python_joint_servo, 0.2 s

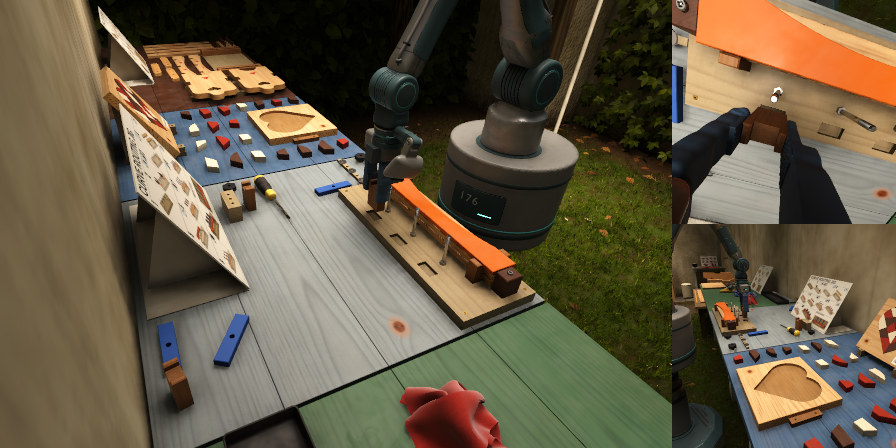R joints 16 26 124 -1 29 7, 450 -122 91, 0 -1 -100, 38 93 -1, 43. Torso joints 173. Base. Camera 1156 344 597, -62 -53 -58, -66 75 3
arm.servo_j([0.279, 0.455, 2.169, -0.017, 0.512, 0.123])
arm.gripper.move(0.043)
torso.move(0.173)
base.move(0.000, 0.000, 0.000)

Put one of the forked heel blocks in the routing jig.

arm.servo_j([0.280, 0.492, 2.166, -0.019, 0.479, 0.124])
arm.gripper.move(0.033)
